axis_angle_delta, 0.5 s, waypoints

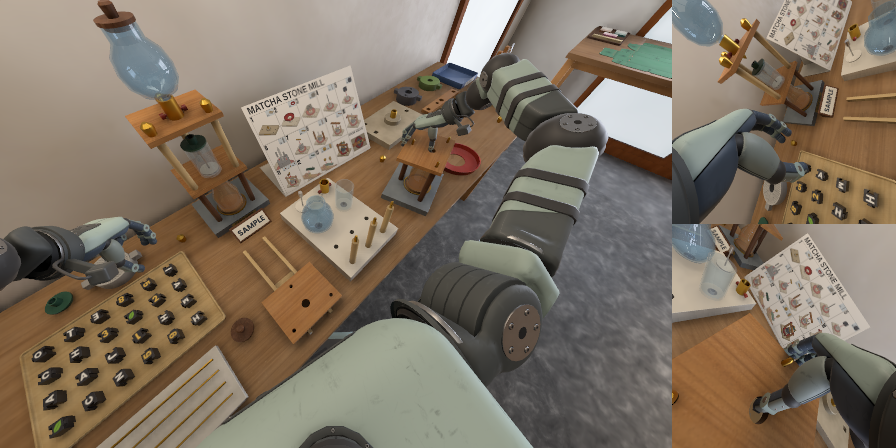R 473 -553 174, -2 6 -100, 87 50 2, 68, tips 12 -1 105, 17 81 107, 4 78 106, -10 78 102. L 442 169 260, 0 0 -100, -92 39 0, 40, tips 13 -13 104, 20 -66 105, 5 -66 105, -9 -34 56. Base. Head -32 57. Camera 112 -38 629, 46 -28 -84, -52 -85 0

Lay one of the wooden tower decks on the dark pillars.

right position: -0.1 0.0 0.1; rotation: -0.13 0.99 -0.03 0.2; gripper: 7.2; thumb: 0.0 -0.2 0.1; index: 0.0 0.1 0.0; middle: 0.0 0.2 0.1; ring: 0.0 0.3 0.0
left position: 0.0 0.0 0.0; rotation: -0.86 0.51 0.00 0.1; gripper: 4.0; thumb: 0.0 -0.1 0.0; index: 0.0 0.0 0.0; middle: 0.0 0.0 0.0; ring: 0.0 0.0 0.0
base: 0.0 0.0 0.0
head: 0.2 0.0
